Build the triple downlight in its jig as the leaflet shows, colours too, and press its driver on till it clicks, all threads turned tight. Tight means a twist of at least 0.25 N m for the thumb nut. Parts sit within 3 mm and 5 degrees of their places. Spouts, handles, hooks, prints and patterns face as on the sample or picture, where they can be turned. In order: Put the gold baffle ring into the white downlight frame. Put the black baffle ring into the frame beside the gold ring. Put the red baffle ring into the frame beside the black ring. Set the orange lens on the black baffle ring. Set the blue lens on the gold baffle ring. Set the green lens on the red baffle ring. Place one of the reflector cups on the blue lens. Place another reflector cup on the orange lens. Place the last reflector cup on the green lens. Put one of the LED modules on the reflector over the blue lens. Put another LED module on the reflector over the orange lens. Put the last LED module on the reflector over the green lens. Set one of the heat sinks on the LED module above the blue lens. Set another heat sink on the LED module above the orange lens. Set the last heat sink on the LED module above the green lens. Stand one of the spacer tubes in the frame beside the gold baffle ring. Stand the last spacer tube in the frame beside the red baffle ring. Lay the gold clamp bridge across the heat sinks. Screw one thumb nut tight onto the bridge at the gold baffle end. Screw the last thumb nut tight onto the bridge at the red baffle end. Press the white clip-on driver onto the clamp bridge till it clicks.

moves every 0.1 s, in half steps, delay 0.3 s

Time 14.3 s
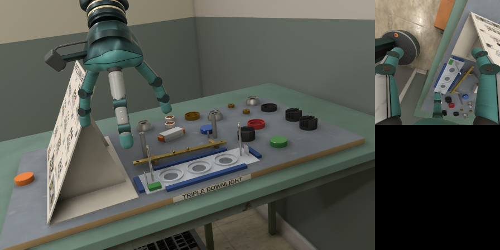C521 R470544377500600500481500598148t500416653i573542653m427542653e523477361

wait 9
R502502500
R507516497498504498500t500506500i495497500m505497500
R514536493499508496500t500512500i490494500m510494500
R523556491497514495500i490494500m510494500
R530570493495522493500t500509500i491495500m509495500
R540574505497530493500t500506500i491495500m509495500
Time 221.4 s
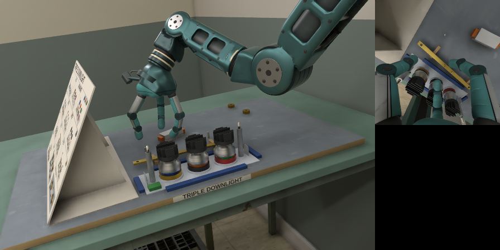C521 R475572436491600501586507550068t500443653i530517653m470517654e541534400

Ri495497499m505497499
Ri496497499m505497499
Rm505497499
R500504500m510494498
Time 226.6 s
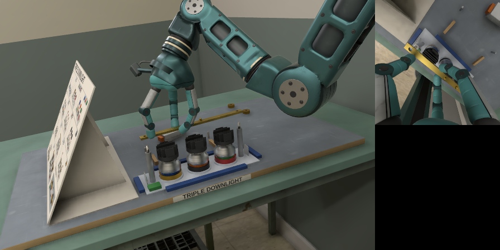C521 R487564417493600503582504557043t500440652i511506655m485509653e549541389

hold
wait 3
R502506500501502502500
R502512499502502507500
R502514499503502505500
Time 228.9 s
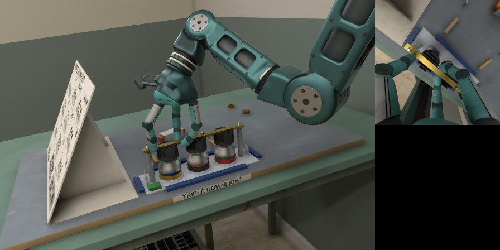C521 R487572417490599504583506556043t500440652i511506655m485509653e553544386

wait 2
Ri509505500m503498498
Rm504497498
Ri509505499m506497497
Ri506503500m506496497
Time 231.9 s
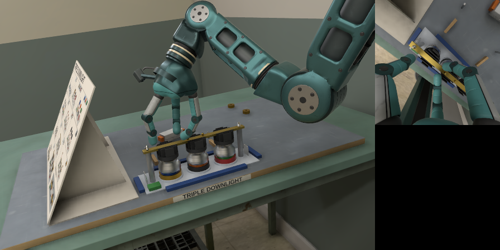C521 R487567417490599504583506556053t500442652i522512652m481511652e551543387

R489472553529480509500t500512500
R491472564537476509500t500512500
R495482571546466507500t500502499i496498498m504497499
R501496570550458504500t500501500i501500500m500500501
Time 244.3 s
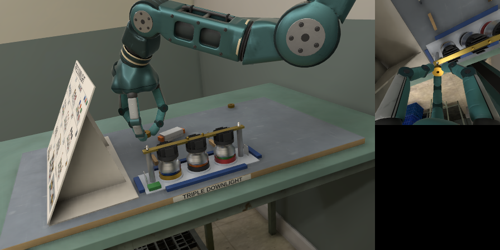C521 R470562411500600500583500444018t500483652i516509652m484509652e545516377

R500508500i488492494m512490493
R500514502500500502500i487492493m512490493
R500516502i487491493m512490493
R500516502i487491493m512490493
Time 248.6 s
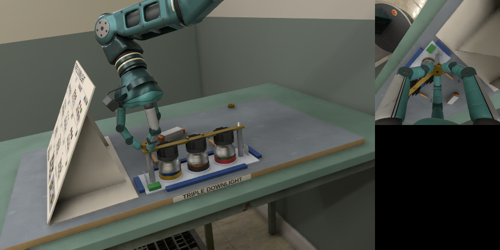C521 R470569411498600502443497582019t500482652i516509653m485509652e517489396

R500498500502470500500t500498500i502501500m498501500
R500498500502448500500t500498500i503502500m497501500
R500498500502426500500t500495500i505503500m495503500
R500498500500408500500m496502500
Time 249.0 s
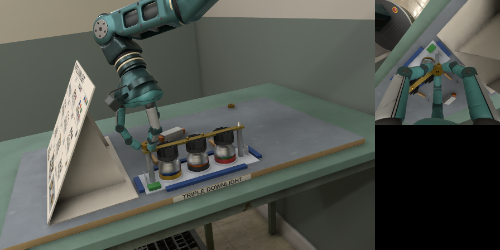C521 R470569411498600503434497575023t500480653i518510653m483510653e515488395

R500500500500398500500i502501500
R500500500499392498500
R500502498501392494500
R500500498501392494500
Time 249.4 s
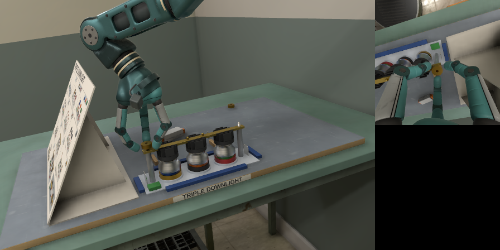C521 R470568411496600501403496523033t500475653i522513653m479512653e512485392

R500500498503390495500
R500500498503392497500
R502502499502392499500
R504502499500390500500
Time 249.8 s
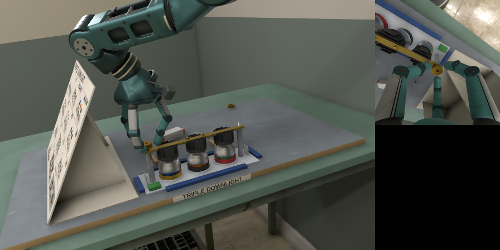C521 R470568411499600499415499447033t500475653i522513653m478512653e517495383

R502500499500390500500
R502500500500392500500
R502500500500392500500
R502500500502392500500
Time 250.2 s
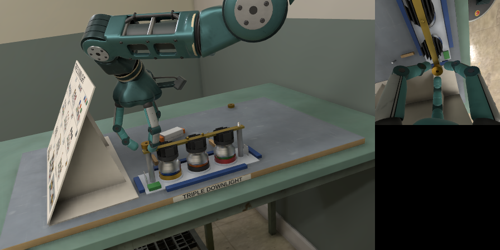C521 R470569411500600500477500403033t500475653i522512653m478512653e530508377

R502500500501396502500
R501500502500408502500
R500500502500426500500
R500502502500446500500
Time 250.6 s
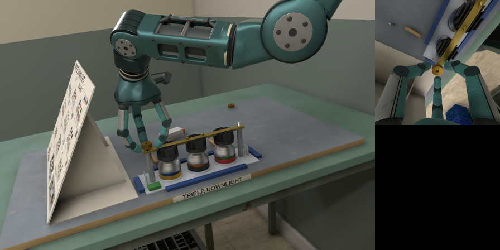C521 R470569411500600500552500414033t500475653i522512653m478512653e542515376

R500502502500466500500
R502502500500484500500
hold
hold
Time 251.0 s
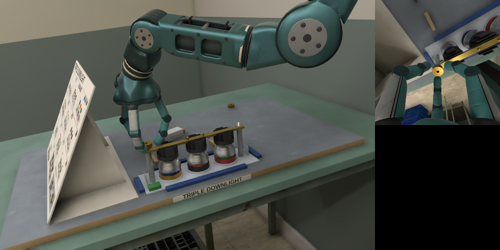C521 R470569411500600500582500443033t500475653i522512653m478512653e546517377

R500500500
Rt500505500i495497500m505497500
Rt500506500
R500500500500504500500t500506500i494497500m505497500
R500500500500512500500t500502499i496498498m503498499
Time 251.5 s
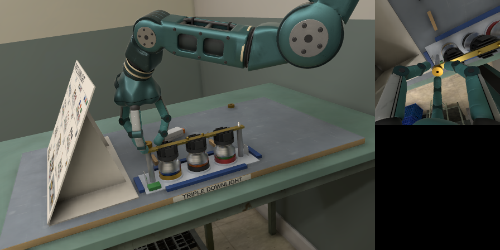C521 R470569411500600500583500444033t500475653i522512653m478512653e546517377

R500500500500528500500t500505498i492496497m507496497
R500500498500550500500t500506497i492495496m508495496
R500500498500572500500
R500500498500592500500t500505498
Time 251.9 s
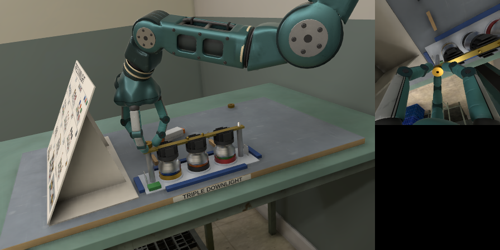C521 R470569411500600500580500439022t500481652i517510653m483510653e545517377

R500500500500606500500
R498498500500610500500
R498498500500610500500
R498498500500608500500
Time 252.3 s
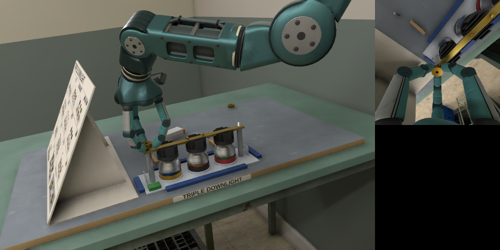C521 R470569411500600500535500407020t500481652i515509652m484509652e539513376

R498498500500610500500
R498500501500610500500
R498498501498610500500
R500498502498610501500
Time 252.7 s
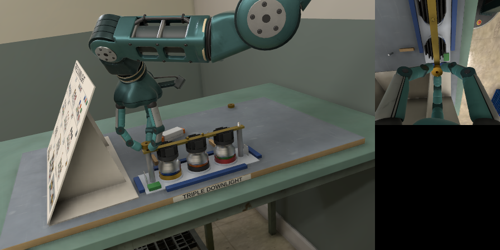C521 R470569411499600500459500409020t500481652i515509652m484509652e525504379

R500498502497610505500
R500498500499608506500
R502498500499610506500
R502498500499610504500
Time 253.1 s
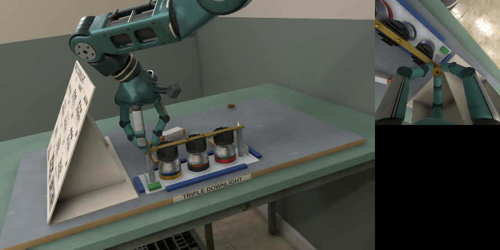C521 R470569411499600500406499466020t500481652i515509652m484509652e513490386

R500498500500604502500
R500498500498592500500
R502498500498576500500
R500498500499556498500
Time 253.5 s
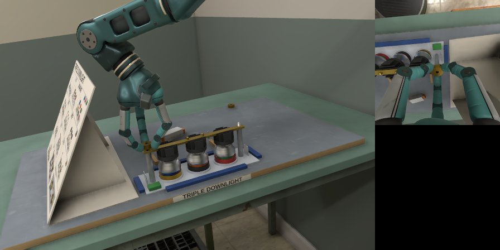C521 R470569411496600502409496542020t500481652i515509652m484509652e513485393

R500498500499534498500i494495497m505496497
R500498500498516500500
hold
hold
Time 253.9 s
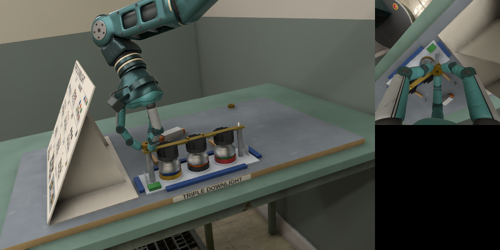C521 R470569411499600502440497580020t500481652i515509652m484509652e516488396

hold
hold
hold
hold
hold
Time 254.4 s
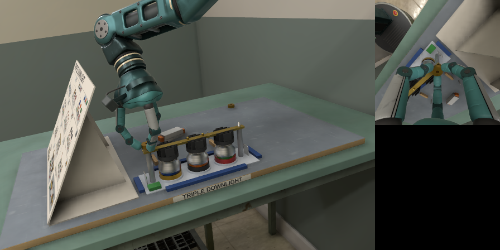C521 R470569411499600502443498582020t500481652i515509652m484509652e516488396

Rt500503499i496497498m503497499
R501498502502496500500t500501500i499499500m501500500
R501496502502488500500t500499500i501500500m499500500
R500496500502476500500t500498500i501501500m499501500
R500496500501454502500t500498499i502501499m498501499
R500498500500432502500t500498500i502501500m497502500
R500500500500412500500t500496500i505503500m496502500
